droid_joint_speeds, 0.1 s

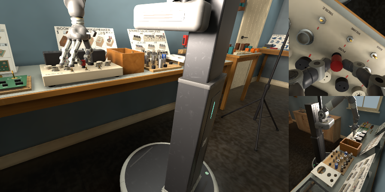R joints 1 45 31 116 -53 36 -53, 491 201 922, 0 0 -100, -26 96 0, 18, tips 0 -23 175, 30 106 171, 0 19 177, -30 106 171. Torso joints 884. Base. Camera -288 625 1086, 57 -71 -41, -77 -64 4

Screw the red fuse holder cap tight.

[-0.27, -0.10, -0.36, -0.01, 0.56, -0.17, 1.66, 0.98, 0.000, 0.000, 0.000, 0.000, 0.000, 0.000, 0.000, 0.000, 0.000, 0.000, -0.015, 0.008, 0.000, 0.000, 0.000, 0.00]
